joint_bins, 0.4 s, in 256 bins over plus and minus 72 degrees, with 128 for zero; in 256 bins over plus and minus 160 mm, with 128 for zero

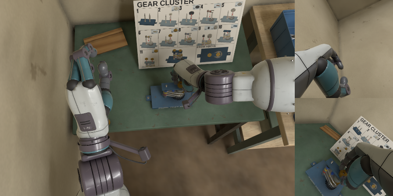R joints 90 40 -103 109 41 -60 76, 676 -55 996, 2 2 -100, 98 18 3, 15, tips 17 39 153, 34 75 154, 9 75 155. L joints 23 15 -2 135 1 -34 34, 643 194 1386, 95 -28 -15, -22 -23 -95, 14, tips 24 -34 133, 26 -83 135, 9 -54 93. Torso joints 568. Camera 369 153 1849, 32 -8 -95, -26 -97 -1

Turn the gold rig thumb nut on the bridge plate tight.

126 123 131 128 125 108 151 1 129 128 128 128 128 127 128 128 128 128 128 128 128 128 128 128 30 128 128 128 128 128 128 128 128 128 128
